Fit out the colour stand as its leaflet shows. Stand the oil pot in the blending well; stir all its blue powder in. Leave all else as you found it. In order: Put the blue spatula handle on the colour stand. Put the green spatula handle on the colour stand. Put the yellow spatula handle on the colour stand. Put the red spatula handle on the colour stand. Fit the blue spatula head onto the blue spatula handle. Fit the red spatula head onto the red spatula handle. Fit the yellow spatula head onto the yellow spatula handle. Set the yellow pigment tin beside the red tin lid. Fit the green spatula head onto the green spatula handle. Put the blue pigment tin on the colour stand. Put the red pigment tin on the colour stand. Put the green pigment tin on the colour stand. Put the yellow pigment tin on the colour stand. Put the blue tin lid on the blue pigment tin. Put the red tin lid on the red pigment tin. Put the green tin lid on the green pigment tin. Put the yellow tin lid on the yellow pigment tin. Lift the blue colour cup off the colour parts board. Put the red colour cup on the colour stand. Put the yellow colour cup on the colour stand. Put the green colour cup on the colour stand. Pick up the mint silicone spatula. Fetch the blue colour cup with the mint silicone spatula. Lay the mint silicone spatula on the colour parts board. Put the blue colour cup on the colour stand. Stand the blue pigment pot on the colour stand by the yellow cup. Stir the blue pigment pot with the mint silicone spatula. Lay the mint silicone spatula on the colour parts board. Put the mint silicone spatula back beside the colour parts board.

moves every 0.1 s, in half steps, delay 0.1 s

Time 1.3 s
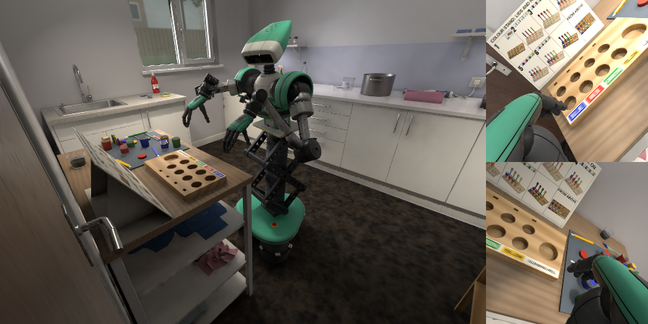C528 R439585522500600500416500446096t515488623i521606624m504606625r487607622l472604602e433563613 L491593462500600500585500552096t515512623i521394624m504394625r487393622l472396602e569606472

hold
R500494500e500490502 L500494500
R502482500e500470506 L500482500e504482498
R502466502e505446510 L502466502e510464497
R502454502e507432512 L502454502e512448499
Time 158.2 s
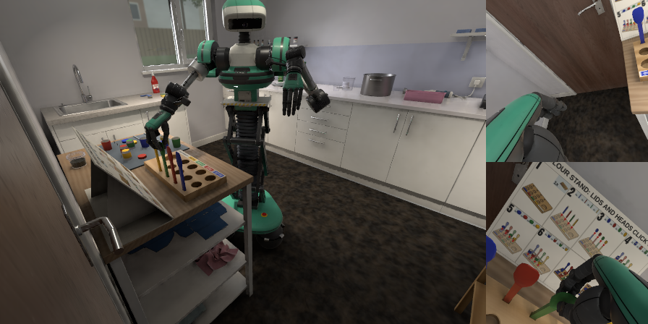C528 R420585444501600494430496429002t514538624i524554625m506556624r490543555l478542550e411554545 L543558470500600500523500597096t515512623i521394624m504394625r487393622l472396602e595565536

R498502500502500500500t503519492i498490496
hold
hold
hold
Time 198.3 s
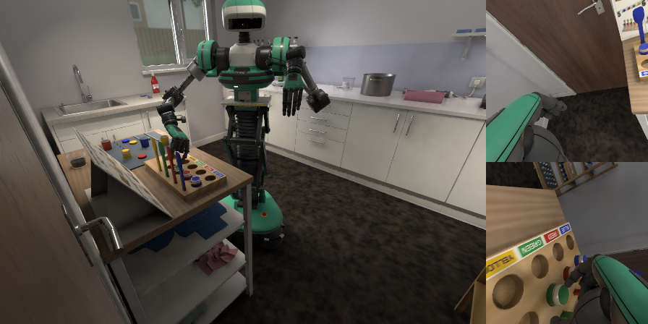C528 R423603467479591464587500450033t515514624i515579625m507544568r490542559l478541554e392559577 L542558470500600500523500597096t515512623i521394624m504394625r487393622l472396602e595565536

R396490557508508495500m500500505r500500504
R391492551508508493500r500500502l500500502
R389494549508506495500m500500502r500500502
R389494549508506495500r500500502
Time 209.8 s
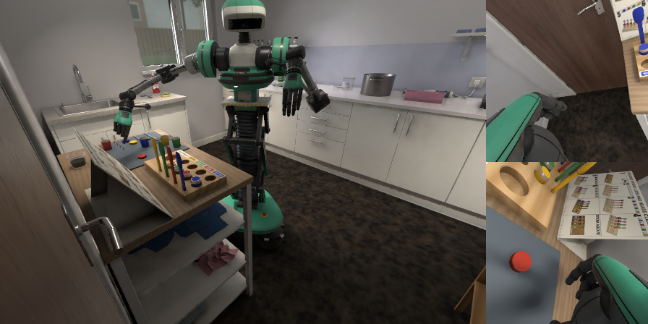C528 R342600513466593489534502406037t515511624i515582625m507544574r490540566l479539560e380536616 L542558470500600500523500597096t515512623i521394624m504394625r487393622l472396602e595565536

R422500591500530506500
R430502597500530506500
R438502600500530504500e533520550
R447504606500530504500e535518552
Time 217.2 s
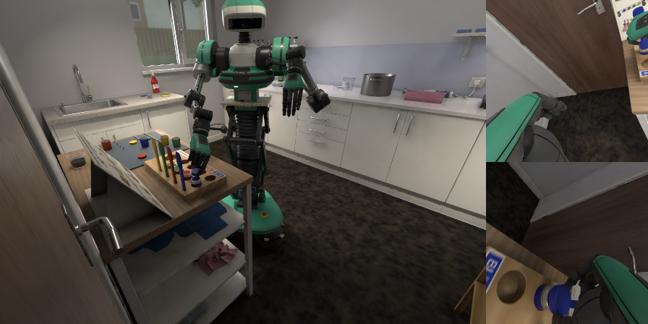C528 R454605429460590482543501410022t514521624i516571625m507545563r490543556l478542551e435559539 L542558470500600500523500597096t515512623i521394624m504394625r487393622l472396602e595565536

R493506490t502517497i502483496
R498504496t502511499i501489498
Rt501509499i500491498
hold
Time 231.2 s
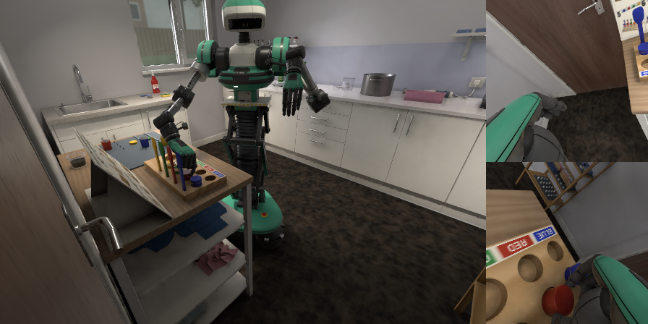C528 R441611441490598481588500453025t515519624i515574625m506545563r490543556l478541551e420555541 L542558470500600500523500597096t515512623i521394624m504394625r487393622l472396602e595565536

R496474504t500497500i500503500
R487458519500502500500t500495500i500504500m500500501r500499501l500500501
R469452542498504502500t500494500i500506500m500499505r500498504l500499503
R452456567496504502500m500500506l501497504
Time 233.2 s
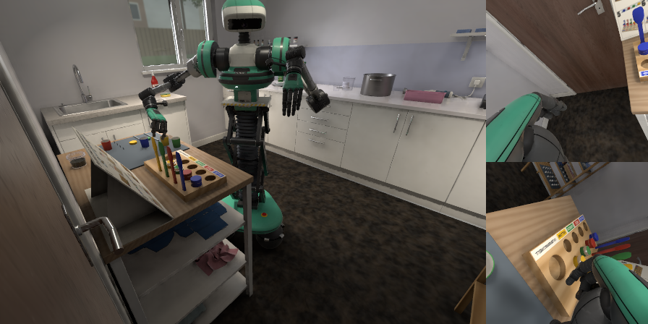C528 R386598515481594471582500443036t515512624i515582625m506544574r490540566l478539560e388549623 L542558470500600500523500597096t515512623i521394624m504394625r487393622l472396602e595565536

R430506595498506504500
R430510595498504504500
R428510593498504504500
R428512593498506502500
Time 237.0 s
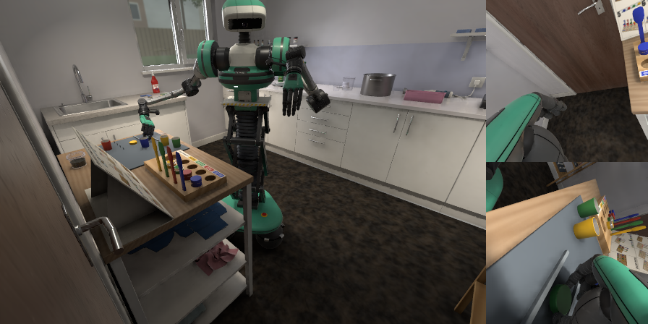C528 R345622569472590466577500436022t515521624i515573625m507544568r490540560l479540554e406557638 L542558470500600500523500597096t515512623i521394624m504394625r487393622l472396602e595565536

R507442488500496500500t502516496i502484496m500500497r500501497l500500498
R520422473500492500500t502510498i501490498m500500497l500501498
R537418449500492500500t501508499i500492499
R551428428500492500500t501511498i500490498m500501498r499501499
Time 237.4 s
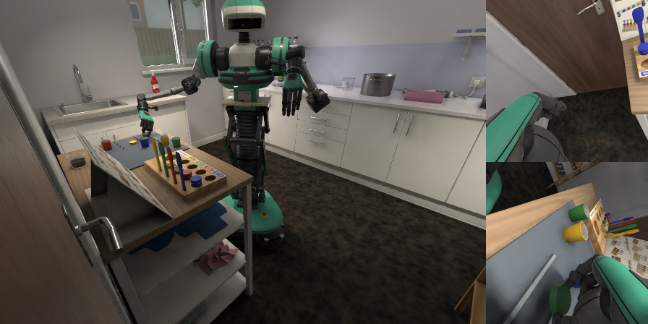C528 R347612567473590465578500438022t515521624i515573625m507544565r491541557l479540552e406555641 L542558470500600500523500597096t515512623i521394624m504394625r487393622l472396602e595565536

R559446416500490500500t501513498i501488498l500501499e484490495
R564460410500490500500t501515497i502485497r499501499e477492487
R568472405500490498500t501517496i502483496r500502499e475496480
R568480403498490498500t501514497i502485497e470498470
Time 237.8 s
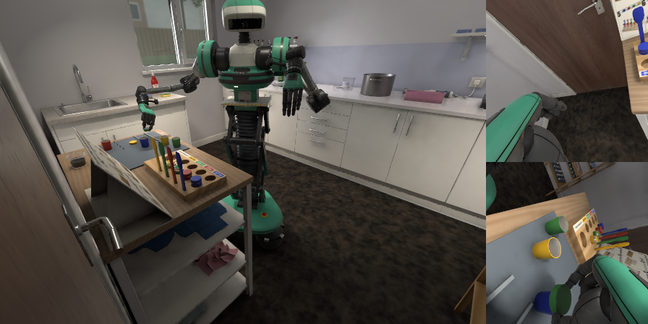C528 R360599548475590464583501444022t515521624i515573625m507545563r490542556l478542551e402552639 L542558470500600500523500597096t515512623i521394624m504394625r487393622l472396602e595565536

R568488403498490500500t501516496i502483496
R570494403500490500500t501518496i503482496
R570496403500490500500t501519495i503481495
R570500403498492500500
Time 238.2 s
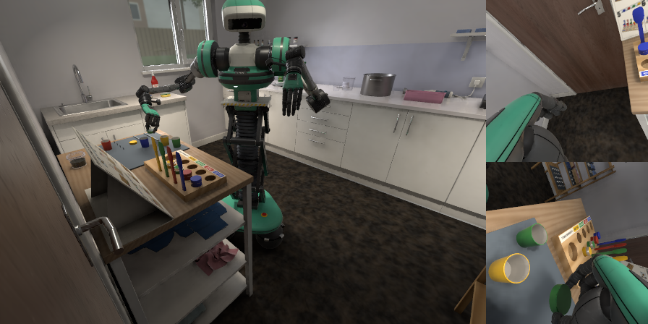C528 R374597529478590463586501450022t516522624i514573625m507545563r490543556l478542551e394551630 L542558470500600500523500597096t515512623i521394624m504394625r487393622l472396602e595565536

R570502401498492500500
R568506401498490500500
R566506403498490500500
R564508406498492500500
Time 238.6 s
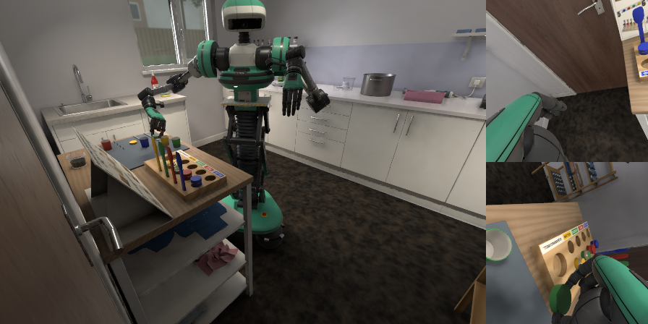C528 R389598509480590461589501455022t515521624i515572625m507545563r490543556l478542551e385549615 L542558470500600500523500597096t515512623i521394624m504394625r487393622l472396602e595565536

R566508403498492498500
R566510401498492498500
R568510401498490498500
R568510401498490500500
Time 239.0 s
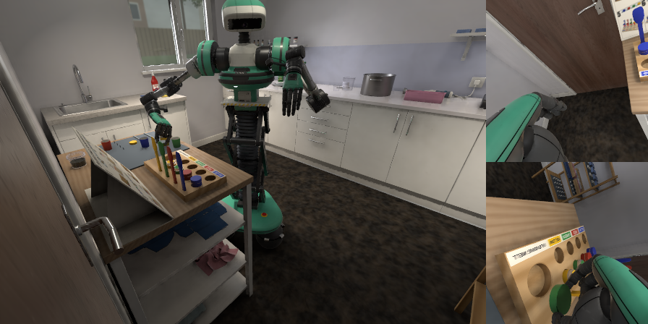C528 R403600489483590460592500461022t515521624i515572625m507545563r490543556l478542551e386555596 L542558470500600500523500597096t515512623i521394624m504394625r487393622l472396602e595565536

R570510401498490500500
R570510399498490500500
R568512401500490500500
R566514407500492500500
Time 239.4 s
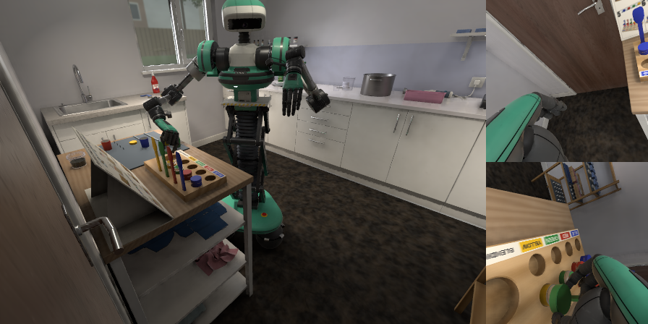C528 R417602469486590459595500467022t515522624i515572625m507545563r490543556l478542551e395562574 L542558470500600500523500597096t515512623i521394624m504394625r487393622l472396602e595565536

R557514422498492500500
R540514443
R524510466
R513508483
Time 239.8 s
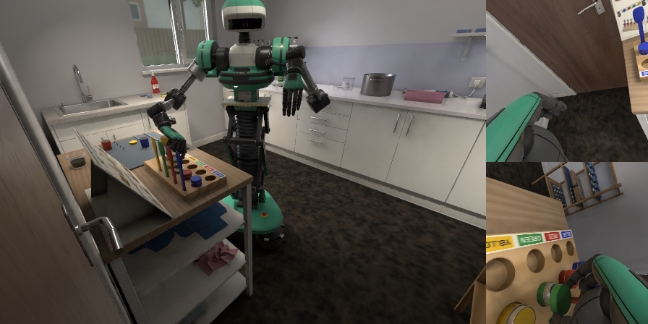C528 R427605455488590458596500472022t515522624i515572625m507545563r490543556l478542551e403563562 L542558470500600500523500597096t515512623i521394624m504394625r487393622l472396602e595565536

R507504491500498500500t501516497i502484497
Rt500510498i501490498
R502500496t500508499i501492499
hold
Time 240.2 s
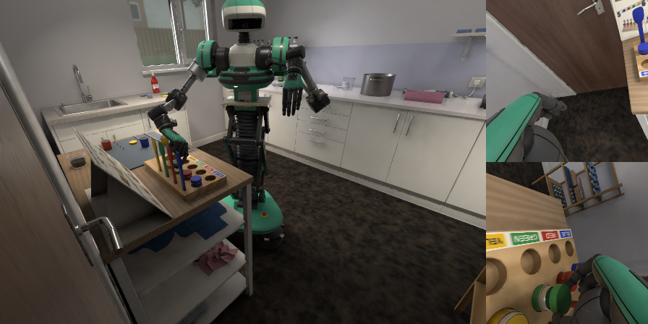C528 R429606454488590458596500472023t515521624i515573625m507545563r490543556l478542551e404563560 L542558470500600500523500597096t515512623i521394624m504394625r487393622l472396602e595565536

hold
hold
hold
R500502502498500500500
R502506504496500500500
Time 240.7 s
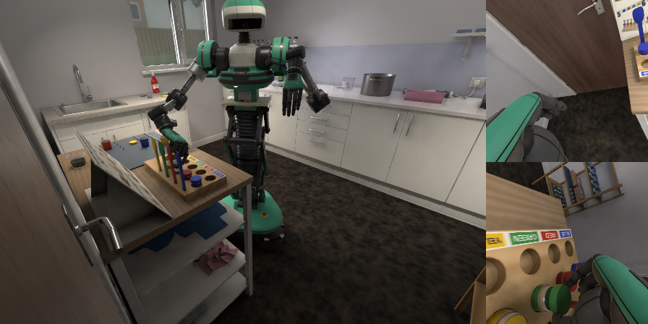C528 R429606453488590458596500472023t515521624i515573625m507545563r490543556l478542551e404563560 L542558470500600500523500597096t515512623i521394624m504394625r487393622l472396602e595565536

R500510502
R500512500
R500512500
R502512502
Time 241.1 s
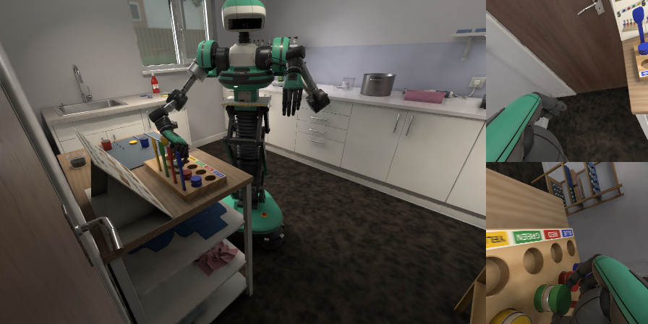C528 R429608454488589456596500472023t515521624i515573625m507545563r490543556l478542551e405564561 L542558470500600500523500597096t515512623i521394624m504394625r487393622l472396602e595565536

R500512500
R500512500
R500512500
R500512500
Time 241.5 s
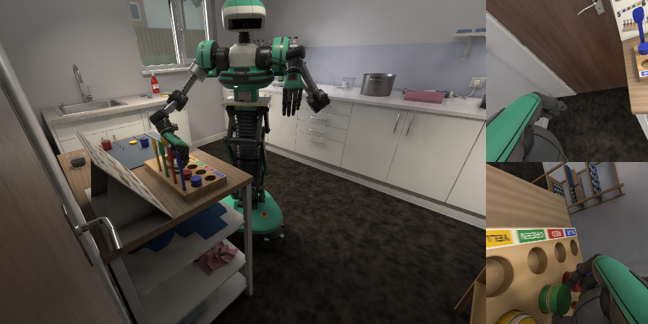C528 R429611454488589456596500472023t515521624i515573625m507545563r490543556l478542551e405564561 L542558470500600500523500597096t515512623i521394624m504394625r487393622l472396602e595565536

R500510500
R500508502
R500508502t502511498i501490498
Rt503513498i502488498
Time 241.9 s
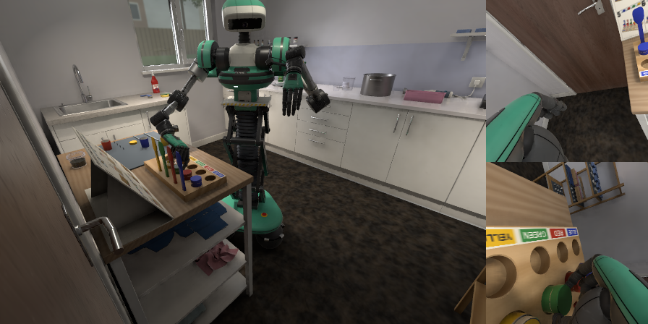C528 R429612454488589456596499472023t514521624i514573625m507545563r490543556l478542551e406565561 L542558470500600500523500597096t515512623i521394624m504394625r487393622l472396602e595565536

Rt503515497i502486497
Rt503517496i502484496
Rt503519496i502482496
R500504500t501510499i501491499
R500500500t500499500i501500500
Ri501501500
R498500500t500498500i500502500
Rt500498500i500502500
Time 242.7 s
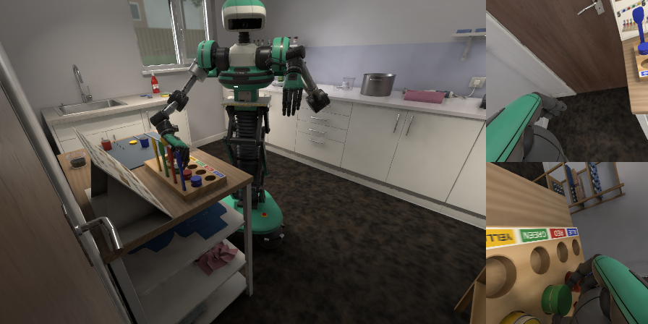C528 R429612454488589456596500472025t514519624i515574625m507545563r490543556l478542551e406564561 L542558470500600500523500597096t515512623i521394624m504394625r487393622l472396602e595565536

Rt500497500i500503500
R500488502t501496500i501504500m500499504r500498504l500499503
R498470504500502500500m500498507r500499504
R485454517502508500500t501496500i500504500m500498508r500498507l501498506
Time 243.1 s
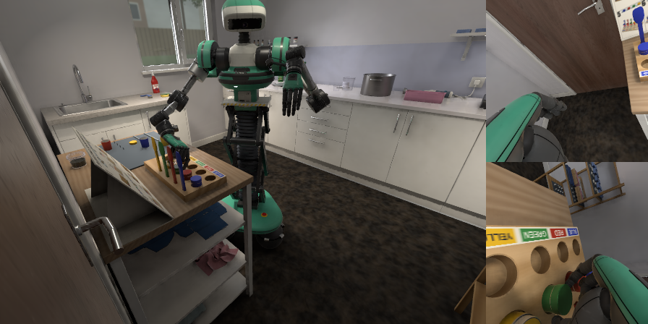C528 R429610454488589456596500472030t514516624i515578625m507544565r490542558l478541552e405564562 L542558470500600500523500597096t515512623i521394624m504394625r487393622l472396602e595565536

R462448539502512498500t500496500i500504500m500500506l500499503
R440454562504516498500m500501505r500500504
R427466577504518496500r500500502l500500502
R421476581506518496500r500500502
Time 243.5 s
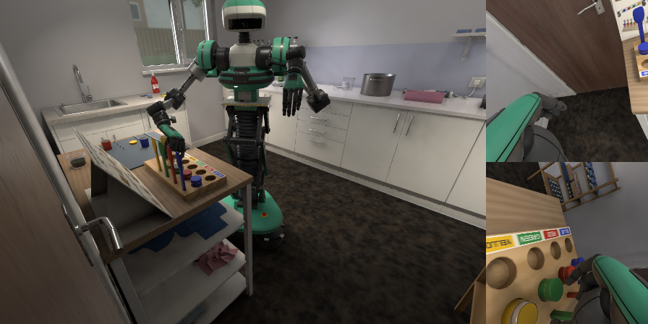C528 R420601463485590459593499464035t515512624i515582625m507543573r490541564l478540556e396562573 L542558470500600500523500597096t515512623i521394624m504394625r487393622l472396602e595565536

R419484583506518496500
R419488583506520496500r500500502l500500502
R419492583504520498500r500499501
R419494583504518498500
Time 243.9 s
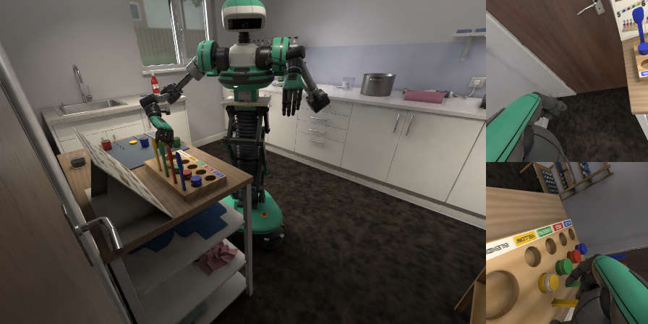C528 R404598479482592464587498451036t515512624i515582625m506544574r490541566l478540558e387556591 L542558470500600500523500597096t515512623i521394624m504394625r487393622l472396602e595565536

R419498585506518496500
R419498583506518496500
R419500581506518498500e491462575
R419500581506518498500e505478572
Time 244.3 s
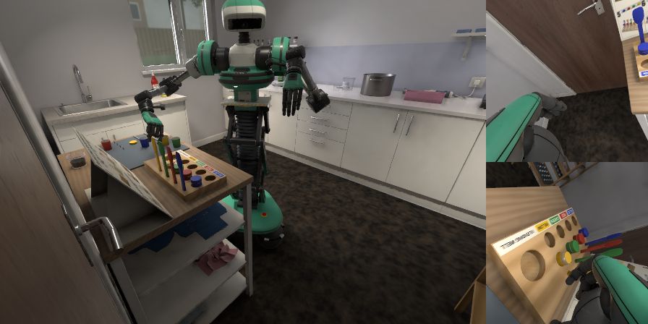C528 R387597497480593469580497440036t515512624i515582625m506544574r490540566l478540559e382547608 L542558470500600500523500597096t515512623i521394624m504394625r487393622l472396602e595565536

R419502583506520496500
R419504583506520496500
R417508586506520498500
R417508584506520498500
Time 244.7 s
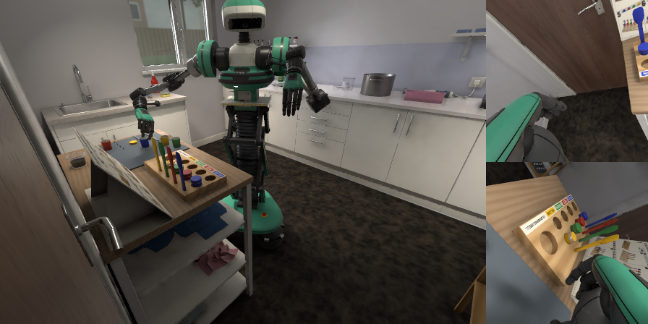C528 R370598513479594475572497430036t515512624i515582625m506544574r490540566l478540559e386547620 L542558470500600500523500597096t515512623i521394624m504394625r487393622l472396602e595565536

R415508584506520498500
R415510584506520496500
R415514586506520496500e516502527
R417518586506520498500e511500521
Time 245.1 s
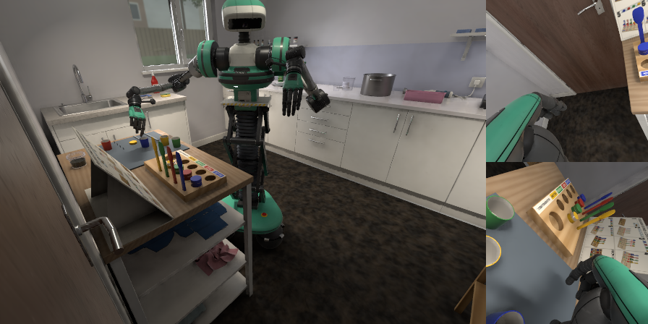C528 R353599530478596480561498421036t515512624i515582625m506544574r490540566l478540559e391549627 L542558470500600500523500597096t515512623i521394624m504394625r487393622l472396602e595565536

R417522586506520498500e509500515
R421528579506518498500e504502506
R427534575506518498500e502502500
R442538558504516498500e500504496
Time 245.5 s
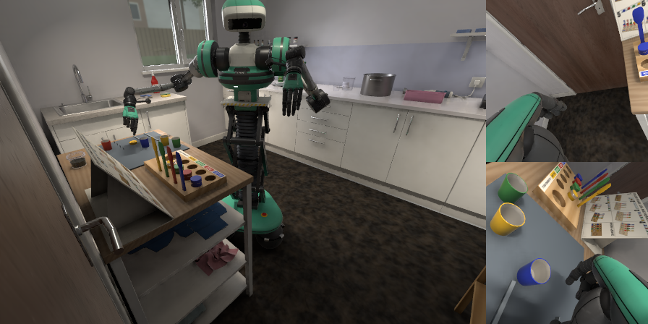C528 R337604547478597487551500414036t515512624i515582625m506544574r490540566l478540559e392549629 L542558470500600500523500597096t515512623i521394624m504394625r487393622l472396602e595565536

R462538539502512498500
R481532519502506500500
R493520509
R496510504
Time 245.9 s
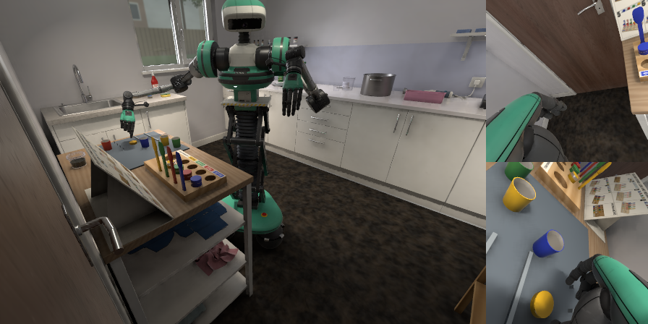C528 R330611554478597489545500410036t515512624i515582625m506544574r490540566l478540559e392550628 L542558470500600500523500597096t515512623i521394624m504394625r487393622l472396602e595565536

hold
R500502500500502500500
R500500500
hold
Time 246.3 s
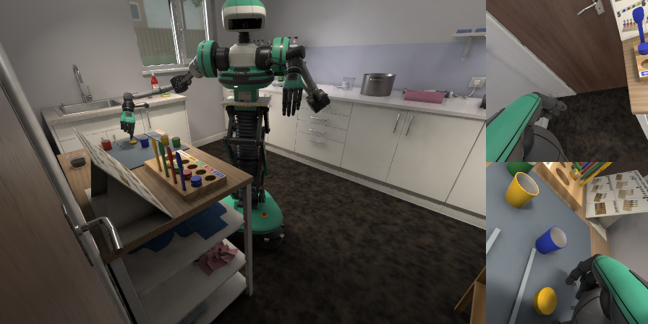C528 R330612555478597490544500410036t515512624i515582625m506544574r490540566l478540559e392551628 L542558470500600500523500597096t515512623i521394624m504394625r487393622l472396602e595565536

hold
R502512500
R502526500500498500500
R502536500
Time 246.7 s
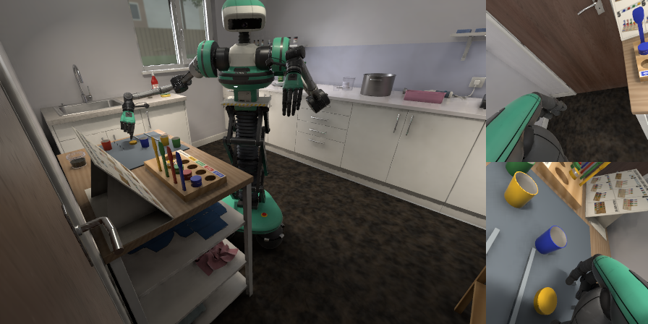C528 R330613555478597490544500410036t515512624i515582625m506544574r490540566l478540559e392551627 L542558470500600500523500597096t515512623i521394624m504394625r487393622l472396602e595565536

R500536500
R500530500
R500522500t500503500i500497500
R502514502t500508500i500492500
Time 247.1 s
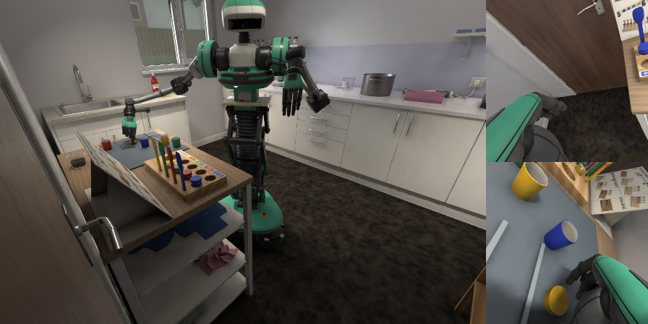C528 R330620555478597490545500410036t515512624i515582625m506544574r490540566l478540559e393554625 L542558470500600500523500597096t515512623i521394624m504394625r487393622l472396602e595565536

R500510502t500512500i500488500
R500504500t500511500i500488500
Rt500503500i500495500
Rt501504499i501492499m500500499r500500499
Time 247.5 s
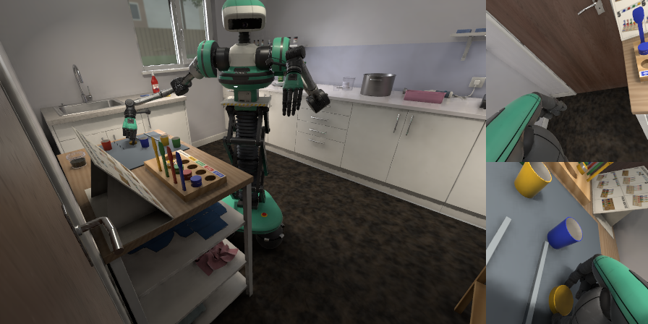C528 R330622555478597489545500410023t515521625i515575626m507544574r490540566l478540559e393554625 L542558470500600500523500597096t515512623i521394624m504394625r487393622l472396602e595565536

Rt501512497i502485496m500500497r500500497l501500498
Rt502518496i503480495
Rm500500497r500500497l501501497
Rt501520495i502480495m500500497r500500497
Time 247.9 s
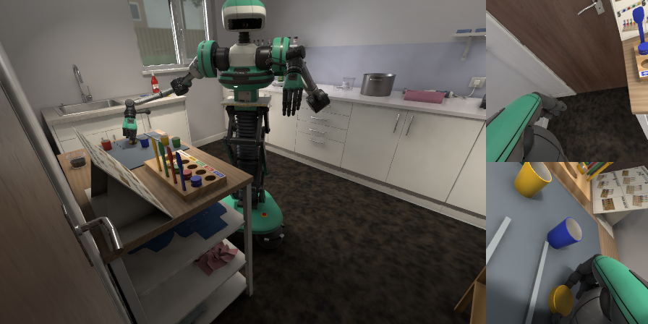C528 R330622555478597489545500410022t515521624i515573625m507544571r490540563l479540557e393554625 L542558470500600500523500597096t515512623i521394624m504394625r487393622l472396602e595565536

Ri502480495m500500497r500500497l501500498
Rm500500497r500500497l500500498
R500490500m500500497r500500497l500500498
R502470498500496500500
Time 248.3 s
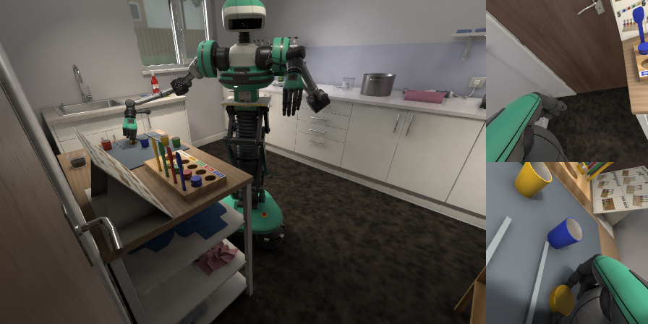C528 R330622555478597489544500410022t515522624i514573625m507544568r490540560l479540555e393554625 L542558470500600500523500597096t515512623i521394624m504394625r487393622l472396602e595565536

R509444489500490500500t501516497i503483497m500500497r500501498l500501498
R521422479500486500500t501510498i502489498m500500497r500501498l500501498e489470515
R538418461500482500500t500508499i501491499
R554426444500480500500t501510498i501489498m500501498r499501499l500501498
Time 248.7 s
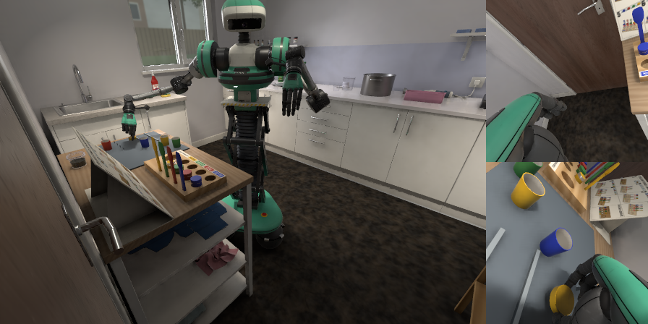C528 R333610552479597488551500414022t515521624i515573625m507544564r490541557l478541552e391549628 L542558470500600500523500597096t515512623i521394624m504394625r487393622l472396602e595565536

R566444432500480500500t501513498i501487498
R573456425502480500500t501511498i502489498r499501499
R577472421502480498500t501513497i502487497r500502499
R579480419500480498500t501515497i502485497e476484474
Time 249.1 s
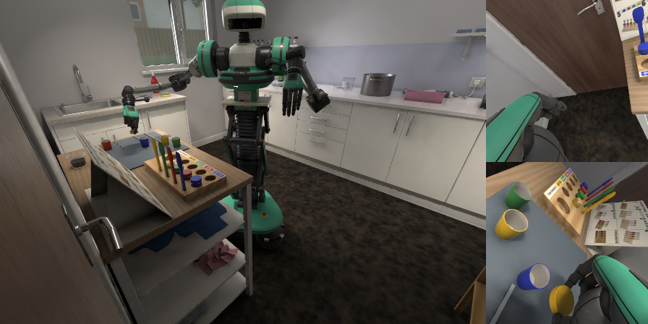C528 R347599538480597486562502422023t515521624i515573626m507545563r490541556l478542551e389547625 L542558470500600500523500597096t515512623i521394624m504394625r487393622l472396602e595565536

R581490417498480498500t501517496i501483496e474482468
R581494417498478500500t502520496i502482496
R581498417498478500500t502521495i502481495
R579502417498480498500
